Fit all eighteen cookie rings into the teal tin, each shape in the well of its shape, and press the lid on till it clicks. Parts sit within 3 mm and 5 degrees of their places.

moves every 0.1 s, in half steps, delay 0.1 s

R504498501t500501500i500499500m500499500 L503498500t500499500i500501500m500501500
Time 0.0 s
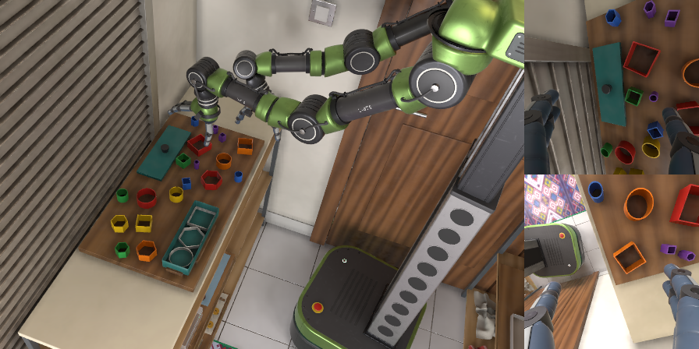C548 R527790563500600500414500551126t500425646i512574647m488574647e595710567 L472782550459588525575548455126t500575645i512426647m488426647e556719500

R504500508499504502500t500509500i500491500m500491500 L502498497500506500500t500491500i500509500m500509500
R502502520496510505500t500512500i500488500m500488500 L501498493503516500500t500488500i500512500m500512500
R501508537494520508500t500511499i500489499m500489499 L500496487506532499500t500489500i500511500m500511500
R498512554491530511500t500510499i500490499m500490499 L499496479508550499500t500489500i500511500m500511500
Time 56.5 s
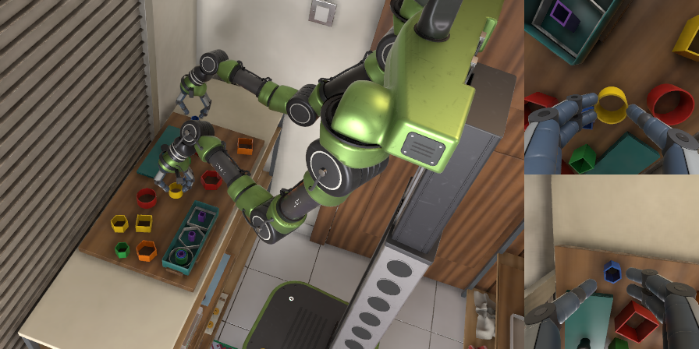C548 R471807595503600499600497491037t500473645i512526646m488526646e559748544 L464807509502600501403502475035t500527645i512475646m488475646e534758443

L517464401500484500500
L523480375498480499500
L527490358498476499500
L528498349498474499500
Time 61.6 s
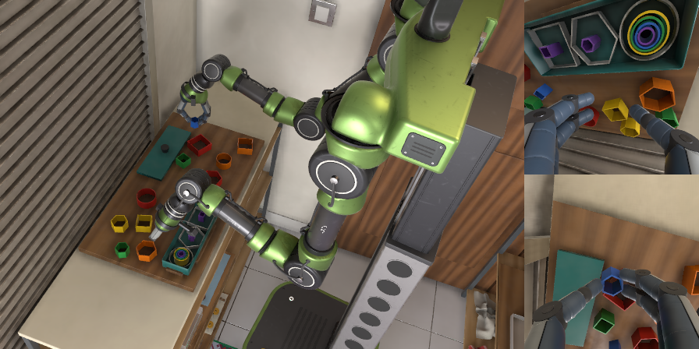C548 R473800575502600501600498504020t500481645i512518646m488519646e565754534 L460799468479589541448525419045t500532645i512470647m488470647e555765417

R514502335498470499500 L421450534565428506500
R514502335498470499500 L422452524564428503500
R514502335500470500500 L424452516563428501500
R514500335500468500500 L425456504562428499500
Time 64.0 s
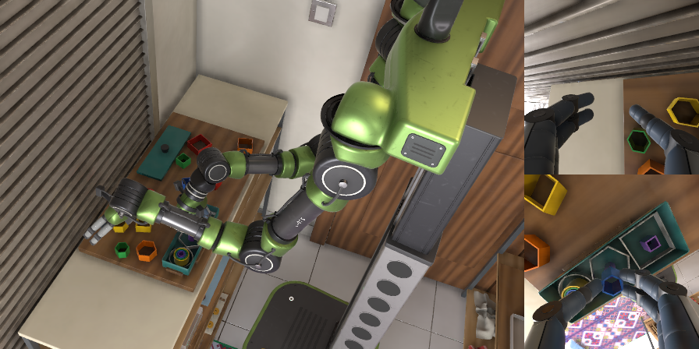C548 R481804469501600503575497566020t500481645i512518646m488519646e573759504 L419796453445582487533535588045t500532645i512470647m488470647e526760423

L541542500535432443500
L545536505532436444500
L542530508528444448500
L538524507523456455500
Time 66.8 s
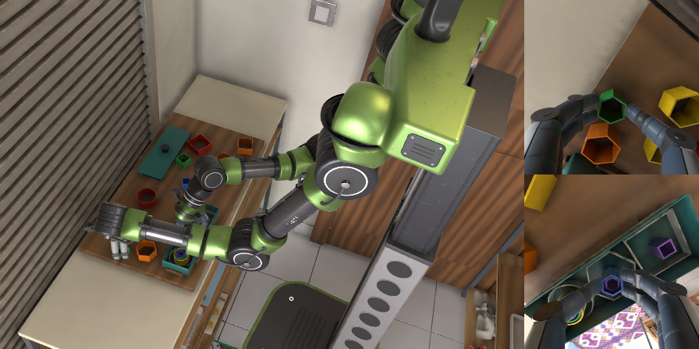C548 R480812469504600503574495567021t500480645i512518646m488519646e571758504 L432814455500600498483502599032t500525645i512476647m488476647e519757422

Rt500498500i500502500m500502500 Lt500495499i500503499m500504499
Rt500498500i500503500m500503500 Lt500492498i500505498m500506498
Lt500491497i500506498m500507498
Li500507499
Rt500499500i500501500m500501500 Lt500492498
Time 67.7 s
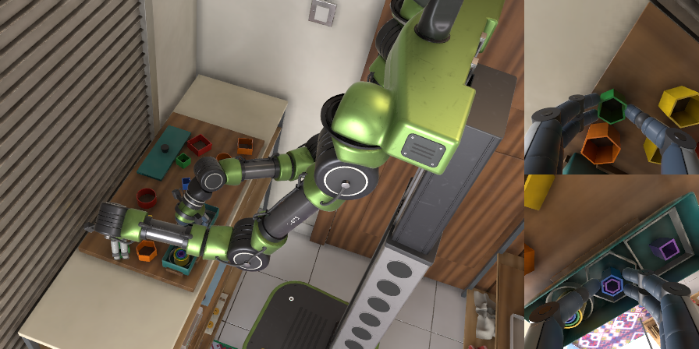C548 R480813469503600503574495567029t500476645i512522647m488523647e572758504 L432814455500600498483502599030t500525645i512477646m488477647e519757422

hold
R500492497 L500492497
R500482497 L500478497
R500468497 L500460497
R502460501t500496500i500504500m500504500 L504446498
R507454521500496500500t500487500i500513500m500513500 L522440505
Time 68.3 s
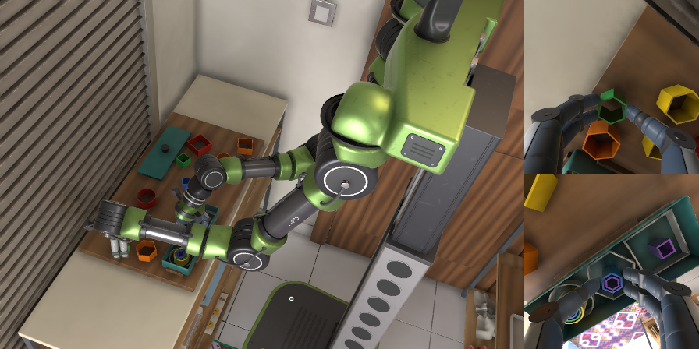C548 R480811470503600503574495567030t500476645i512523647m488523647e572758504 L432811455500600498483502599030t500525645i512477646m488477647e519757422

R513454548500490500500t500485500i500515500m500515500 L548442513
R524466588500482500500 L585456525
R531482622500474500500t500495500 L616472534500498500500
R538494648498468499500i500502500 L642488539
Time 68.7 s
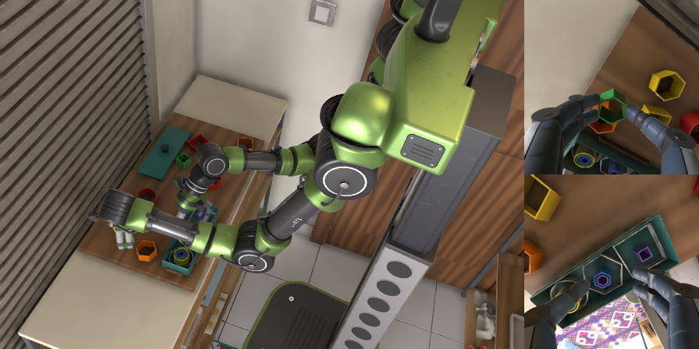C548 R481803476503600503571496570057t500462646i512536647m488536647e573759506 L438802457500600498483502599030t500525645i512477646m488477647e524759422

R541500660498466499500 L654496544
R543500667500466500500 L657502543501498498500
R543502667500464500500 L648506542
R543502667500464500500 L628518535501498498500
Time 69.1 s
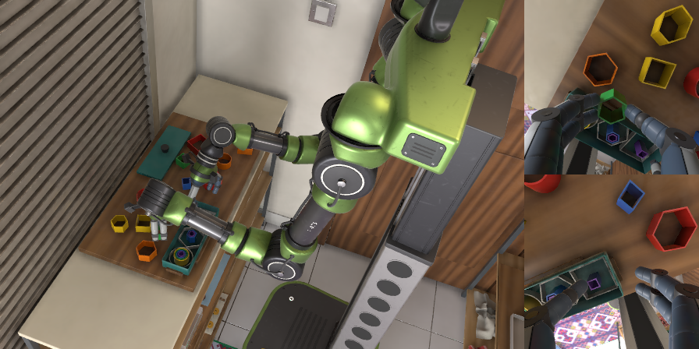C548 R488802501502600503558497582060t500461646i512538647m488538647e580762514 L461800464500600498482502598030t500525645i512477646m488477647e543764420

R543502667500464500500 L600528526
R542502666500466500500 L563528514
R539502656500468500500
R532514633500472500500
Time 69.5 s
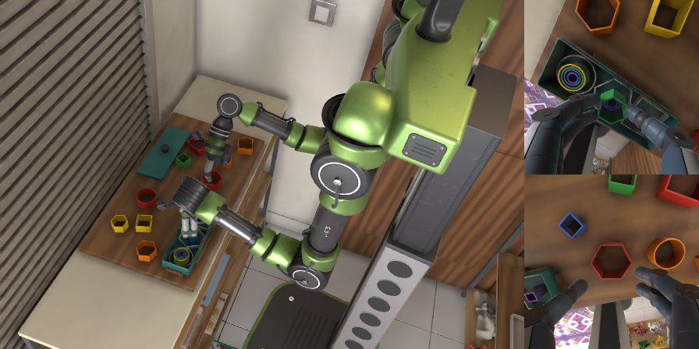C548 R495803527501600502540498591060t500461646i512538647m488538647e583762520 L479803469500600498481502598030t500525645i512477646m488477647e558765415

R526524602500478500500
R517524562
R509514530501494498500
hold
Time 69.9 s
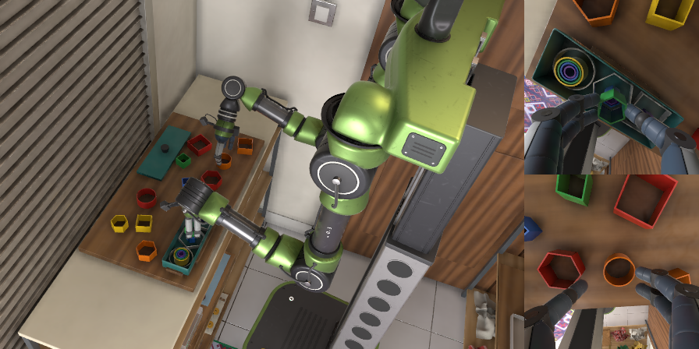C548 R499805546500600501528499596060t500461646i512538647m488538647e581762525 L480804470500600498481502598030t500525645i512477646m488477647e559765415

hold
hold
hold
R500512500 L500506497500498497500
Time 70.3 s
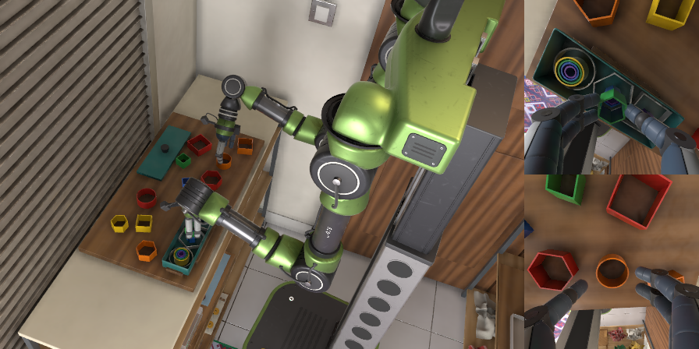C548 R500806548501600502527498596060t500461646i512538647m488538647e581761526 L480804469500600498481502598030t500525645i512477646m488477647e559765415

R500522500 L500512497
R501532498 L500522497
R501536498t500504500i500496500m500496500 L500532497
R502536497t500505500i500495500m500495500 L500538497
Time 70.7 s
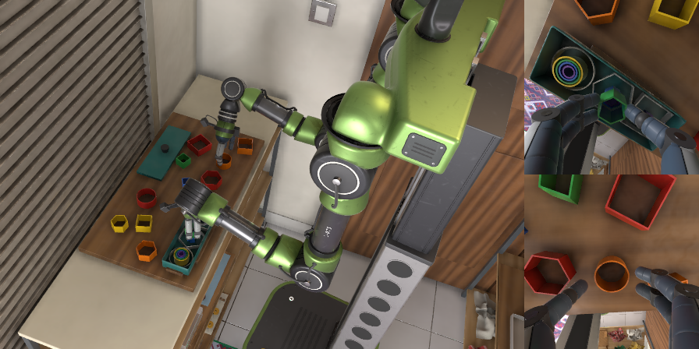C548 R500809548501600502527498596060t500461646i512538647m488538647e581762526 L480806470502600498481502598030t500525645i512477646m488477647e559765415

R501530498t500505500i500495500m500495500 L502540497
Rt500505500i500495500m500495500 L501534496
Rt500505500i500495500m500495500 L501528496t500494498i500504499m500505498
R500504497t500505500i500495500m500495500 L500518497t500498500i500501500m500502500
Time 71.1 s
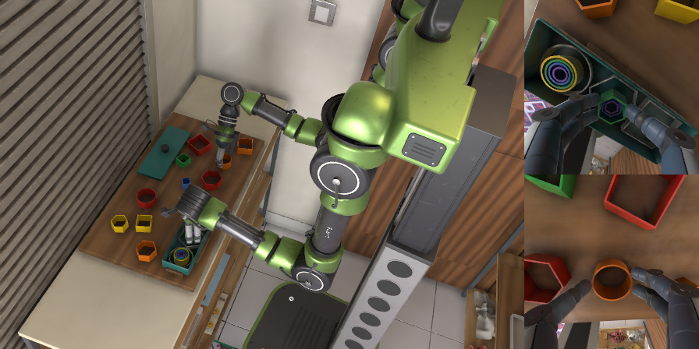C548 R500813548501600502527498596048t500467646i512532647m488532647e582762525 L480811470502600498481502598030t500525645i512477646m488477647e559765414

Rt500501500i500499500m500499500 Lt500501500i500499500m500499500
Rt500504499i500497499m500497499 Lt500502500i500498500m500498500
Rt500507498i500495499m500495499 Lt500503500i500497500m500497500
Rt500509498i500493499m500493499
Ri500493499m500493499 Lt500501500i500498500m500497500
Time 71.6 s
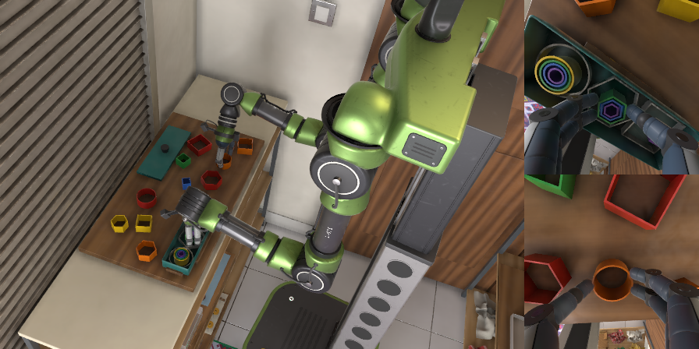C548 R500813548501600502527498596045t500469645i512531647m488531647e582762525 L480813470501600498481502598036t500527645i512474647m488475647e560765414

Rt500509498i500492498
Lt500501500i500499500
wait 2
R500490497 L501494496
R501476498 L501484496
R500456497 L501470496
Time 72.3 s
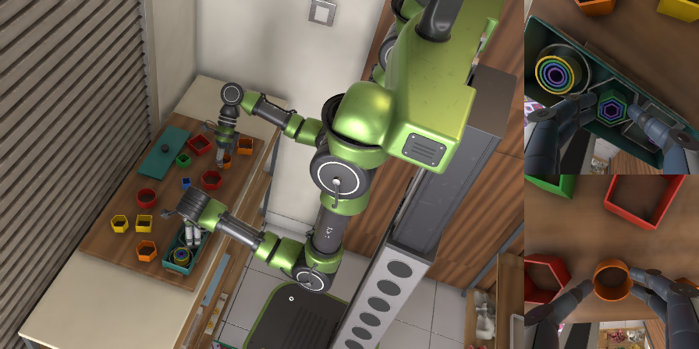C548 R500813548501600502527498596044t500469645i512530646m488531647e582762525 L480812470501600498481502598039t500529645i512473647m488472647e560765414

R501444493 L497460495i500501500m500501500
R496438473500496500500 L477454487500496500500t500496499i500503499m500504499
R489442450500492500500 L453454475500490500500t500500501i500501500m500501500
R479456414500484500500 L420462459500484500500t500500501
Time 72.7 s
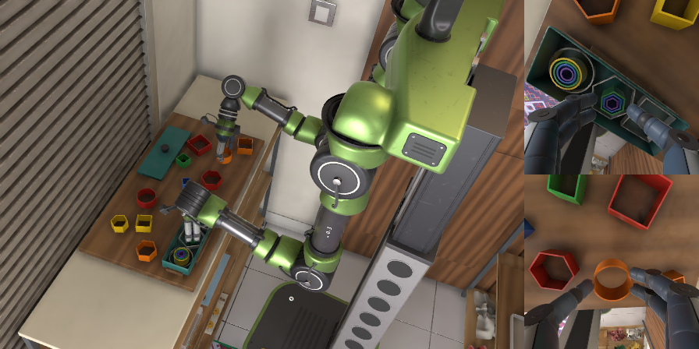C548 R500804547500600502526498596044t500469645i512530646m488531647e581762525 L479806469501600498480502598036t500527645i512474646m488474646e559765415

R471472385500478500500 L391470444500478500500
R466488360500474500500 L370470432500474500500i500499500
R461496346500474500500 L357462427502472501500
R461500341500472500500 L351456424502470501500
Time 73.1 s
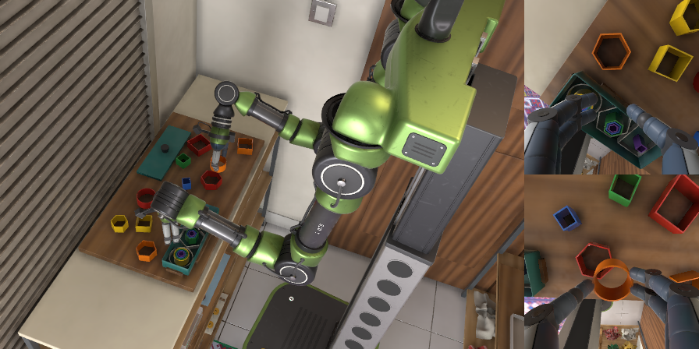C548 R495800529500600502515498599044t500469645i512530646m488531647e579761522 L462800461502600499468502595038t500528646i512474647m488474647e548765418

R462500339500472500500 L351452424500470503500
R462500339500472500500 L355452425500470503500
R462502339500472500500 L362454429500472503500
R460502338499472502500 L383462438500476503500
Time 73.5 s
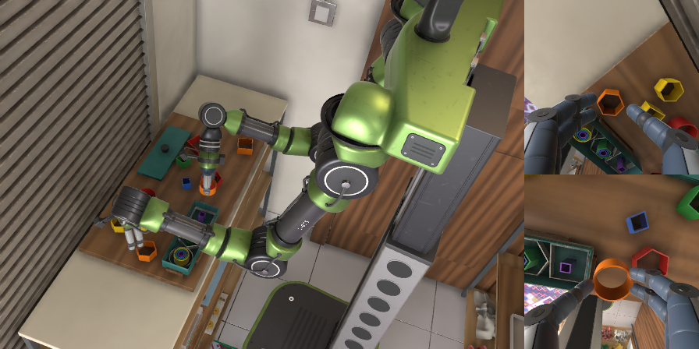C548 R488799504500600503500497600044t500469645i512530646m488531647e573760516 L438793450501600500453501588038t500528646i512473647m488474647e529761420

R460502338497472500500 L409470450500482503500
R460502338497472500500 L444482468
R462502339498470499500
R463502345500472500500 L491498493
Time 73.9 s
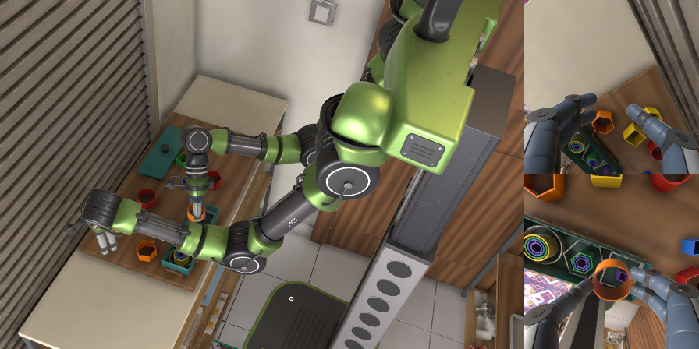C548 R482800479500600503484497599044t500469645i512530646m488531647e563755508 L424788443501600500445500583038t500528646i512473647m488474647e516756419

R465504352499474502500
R470516374499478502500
R476528402499482502500
R485526439
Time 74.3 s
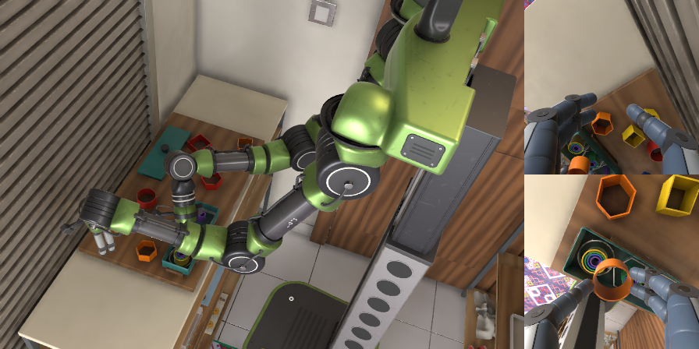C548 R476801457500600503471497596044t500469645i512530646m488531647e553747498 L423788442500600500445500583038t500528646i512473647m488474647e515756419

R492518468
hold
R499504494
hold
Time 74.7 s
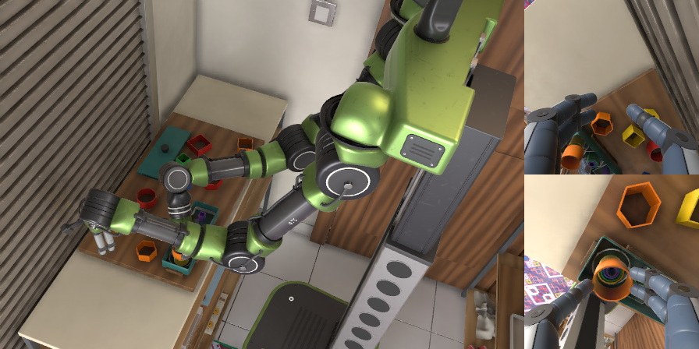C548 R475803451499600503467497594044t500469645i512530646m488531647e549744494 L423788443500600500445500583038t500528646i512473647m488474647e515756419

hold
R497508495
R495512493501500498500
R495520493
R498526496
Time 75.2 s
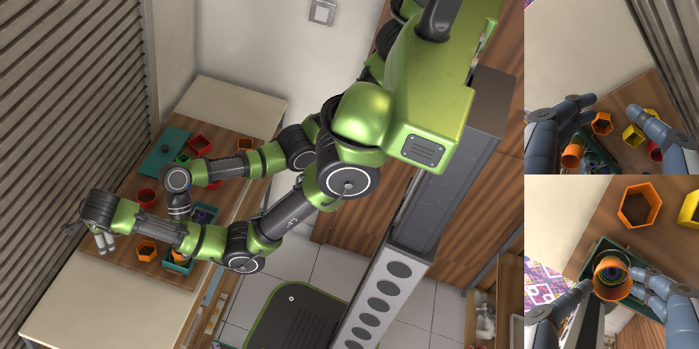C548 R474804451499600503467497594044t500469645i512530646m488531647e549743494 L423788443500600500445500583038t500528646i512473647m488474647e515756419

R500530497
R500530497
R498526496
R498522496t500506499i500495499m500494499
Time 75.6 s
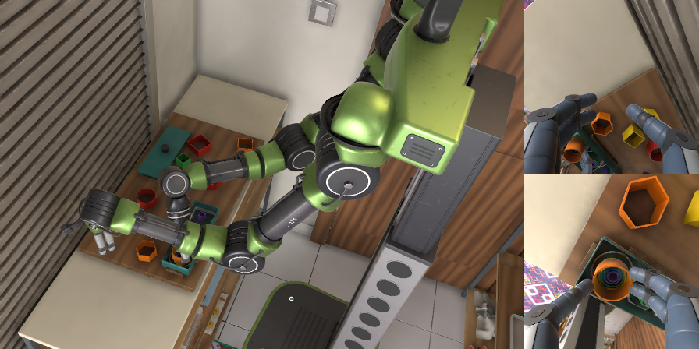C548 R474808451500600503467497594044t500469645i512530646m488531647e548743493 L423788443500600500445500583038t500528646i512473647m488474647e515756419

R498516496t500502500i500498500m500498500
Rt500499500i500501500m500501500
Rt500498500i500502500m500502500
Rt500497500i500503500m500503500
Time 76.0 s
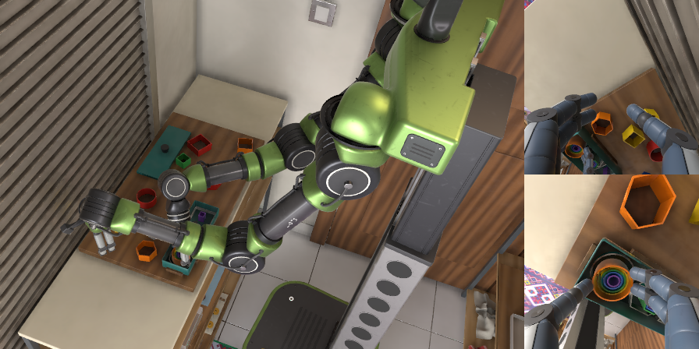C548 R474810451500600503467497594046t500468645i512531647m488531647e547742493 L423788443500600500445500583038t500528646i512473647m488474647e515756419

hold
hold
hold
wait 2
R498488496
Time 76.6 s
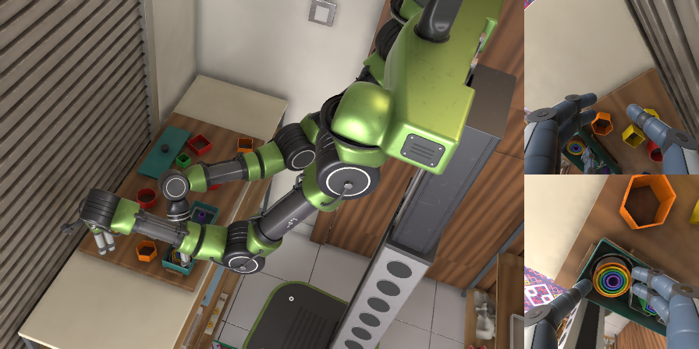C548 R474810451500600503467497594050t500466645i512534647m488534647e547742493 L423788443500600500445500583038t500528646i512473647m488474647e515756419

R500474500t500501500i500497500m500497500
R504460521500506500500t500503500
R513458548501512498500t500507499i500495499m500495499 L502502501
R523468590498522499500t500501500i500499500m500499500 L513506518500502500500
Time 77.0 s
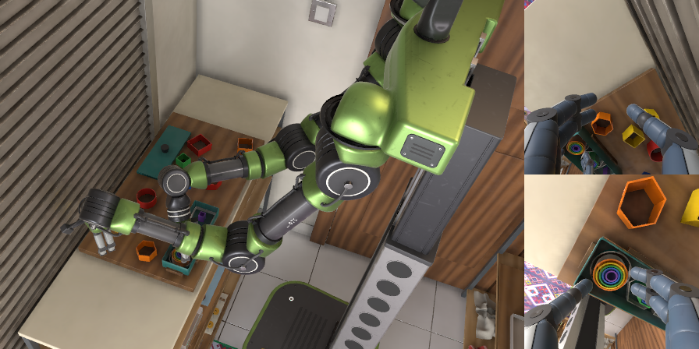C548 R474806453500600503468497595047t500468645i512532647m488532647e548743494 L423788442500600500445500583038t500528646i512473647m488474647e515756419

R531482622498530499500 L528512542500504500500
R538496651498538499500 L547520576498510499500
R543500665500540500500 L563526604498512499500
R543500670500542500500 L577530625500516500500
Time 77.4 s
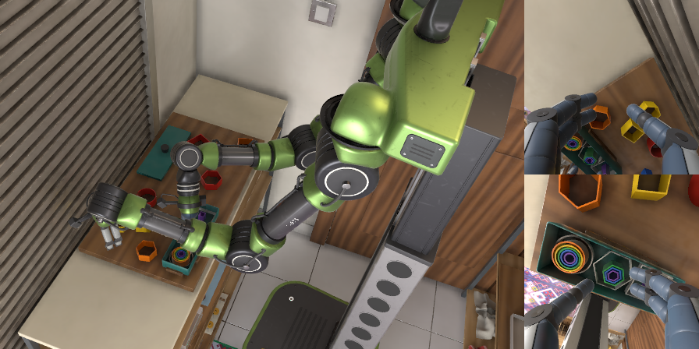C548 R479802472500600502484499599045t500468645i512531647m488531647e557751503 L428790450500600500447500585038t500528646i512473647m488474647e518757420

R545498671500542500500 L584534636500518500500
R543494670500542500500 L587534641500518500500
R543490670501544498500 L589536642500518500500
R543486670501544498500 L590536644498518499500
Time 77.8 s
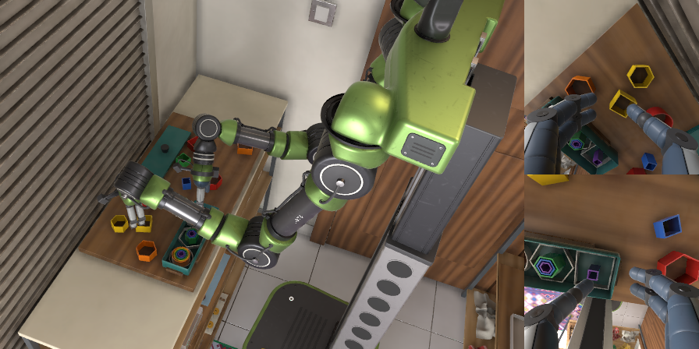C548 R486802500500600500507500600046t500468645i512531647m488531647e570759513 L441794472500600499455501589038t500528646i512473647m488473647e526760425

R543484670501544498500 L589536645501520498500
R543484667500540500500 L589536645501520498500
R541486658502538501500 L587534644501520498500
R534488634502532501500 L587526638500518500500
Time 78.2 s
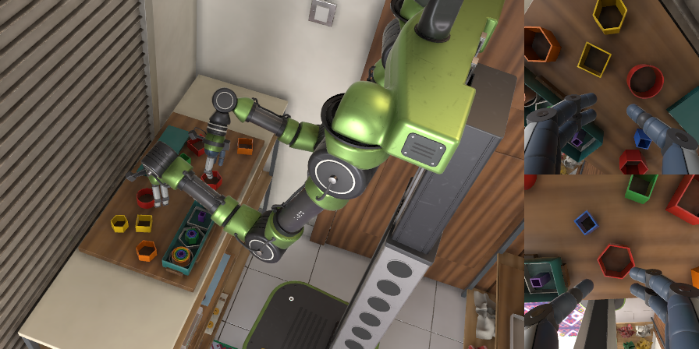C548 R493799527500600499530500595046t500468645i512531647m488531647e579761520 L455800495501600498465502594038t500528646i512473647m488473647e531760431

R527492604503526500500 L582518632500516500500
R516494564501516498500 L571520610500514500500
R508498532 L555526588501512498500
R503500510501504498500 L534524553
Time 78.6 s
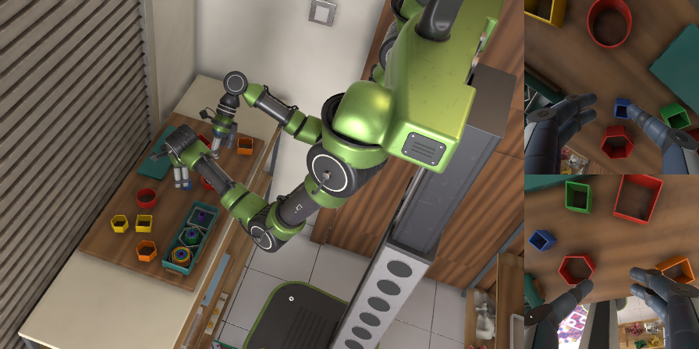C548 R498797543500600499543500590046t500468645i512531647m488531647e582762524 L468803516500600497473503596038t500528646i512473647m488473647e533760437

hold
hold
hold
hold
